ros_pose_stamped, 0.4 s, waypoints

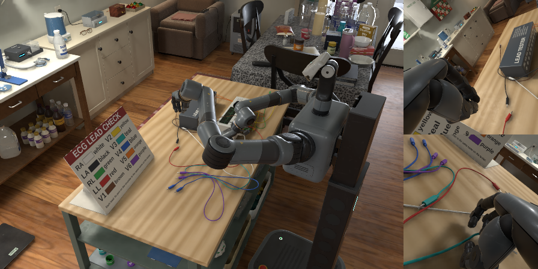R 481 3 12, -5 17 -98, 85 52 5, 12, tips 17 26 108, 26 66 109, 6 44 75, -13 40 66. L 619 140 289, 16 -10 -98, -84 51 -19, 0, tips 16 -41 122, 24 -52 125, 6 -51 125, -13 -52 121. Base. Camera -229 1270 1129, 45 -69 -57, -84 -55 0
right_pose: {position: {x: 0.4806, y: 0.0032, z: 0.0124}, orientation: {x: -0.487, y: -0.869, z: -0.062, w: 0.061}}
right_gripper: {position: 0.0118}
right_thumb: {thumb_x: 0.0171, thumb_y: 0.0265, thumb_z: 0.1077}
right_index: {index_x: 0.0257, index_y: 0.0658, index_z: 0.1089}
right_middle: {middle_x: 0.0056, middle_y: 0.0437, middle_z: 0.0750}
right_ring: {ring_x: -0.0131, ring_y: 0.0400, ring_z: 0.0663}
left_pose: {position: {x: 0.6186, y: 0.1405, z: 0.2894}, orientation: {x: -0.487, y: 0.869, z: -0.083, w: 0.044}}
left_gripper: {position: 0.0000}
left_thumb: {thumb_x: 0.0157, thumb_y: -0.0413, thumb_z: 0.1223}
left_index: {index_x: 0.0239, index_y: -0.0517, index_z: 0.1249}
left_middle: {middle_x: 0.0056, middle_y: -0.0511, middle_z: 0.1246}
left_ring: {ring_x: -0.0130, ring_y: -0.0516, ring_z: 0.1210}
base: {forward: 0.0000, left: 0.0000, turn_left: 0.000}

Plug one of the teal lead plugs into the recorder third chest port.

right_pose: {position: {x: 0.4799, y: 0.0027, z: 0.1608}, orientation: {x: -0.608, y: -0.789, z: -0.070, w: 0.058}}
right_gripper: {position: 0.0121}
right_thumb: {thumb_x: 0.0170, thumb_y: 0.0266, thumb_z: 0.1077}
right_index: {index_x: 0.0251, index_y: 0.0662, index_z: 0.1094}
right_middle: {middle_x: 0.0056, middle_y: 0.0437, middle_z: 0.0744}
right_ring: {ring_x: -0.0132, ring_y: 0.0404, ring_z: 0.0662}
left_pose: {position: {x: 0.6183, y: 0.1405, z: 0.2893}, orientation: {x: -0.487, y: 0.869, z: -0.083, w: 0.044}}
left_thumb: {thumb_x: 0.0157, thumb_y: -0.0424, thumb_z: 0.1214}
left_index: {index_x: 0.0239, index_y: -0.0501, index_z: 0.1244}
left_middle: {middle_x: 0.0056, middle_y: -0.0506, middle_z: 0.1237}
left_ring: {ring_x: -0.0126, ring_y: -0.0517, ring_z: 0.1210}
